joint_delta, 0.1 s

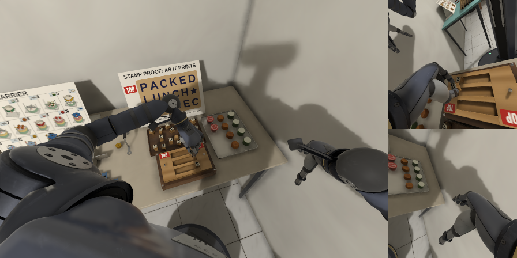R joints 52 45 -59 133 35 -98 69, 458 -146 261, 0 0 -100, 100 0 0, 96, tips 15 -12 123, 21 106 124, 4 106 125, -13 107 122, -28 104 102. L joints 24 50 -36 100 95 -81 -80, 401 210 119, -2 -10 -99, 30 95 -10, 5, tips 15 -34 124, 15 -62 125, 7 -45 63, -10 -42 56, -22 -42 51. Torso joints 785. Base. Head 29 52. Camera 115 37 709, 53 30 -79, 49 -87 0

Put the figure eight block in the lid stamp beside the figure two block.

L545456446477503397397495t501490497i501509497m500500500r500500500l501501501 B500500500
